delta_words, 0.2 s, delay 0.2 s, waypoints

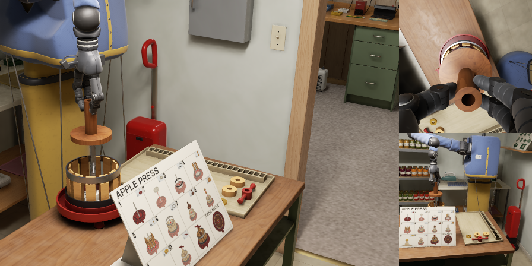R -301 582 1618, 1 100 4, -56 -3 83, 22, tips 0 -22 175, 15 21 177, -15 25 178. Camera 948, 2 37 93, 100 -5 0

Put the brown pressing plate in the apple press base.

R right 1 down 8 tipaway 0 close 15t500533483i500473488m500471488
